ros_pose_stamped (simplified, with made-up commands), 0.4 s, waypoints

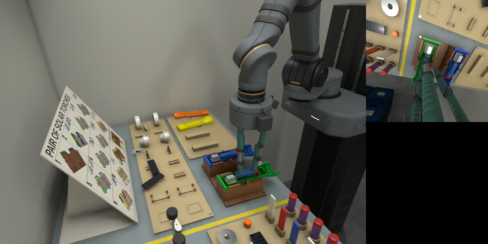R 459 180 892, 0 0 -100, 86 -51 0, 36. Base. Camera 768 640 1324, -25 -84 -48, -95 31 -6
pose: {position: {x: 0.4585, y: 0.1802, z: 0.8915}, orientation: {x: -0.870, y: -0.493, z: 0.001, w: 0.001}}
gripper: {position: 0.0355}
base: {forward: 0.0000, left: 0.0000, turn_left: 0.000}

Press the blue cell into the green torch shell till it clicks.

pose: {position: {x: 0.4573, y: 0.1764, z: 0.8815}, orientation: {x: -0.870, y: -0.493, z: 0.003, w: 0.001}}
base: {forward: 0.0000, left: 0.0007, turn_left: 0.000}
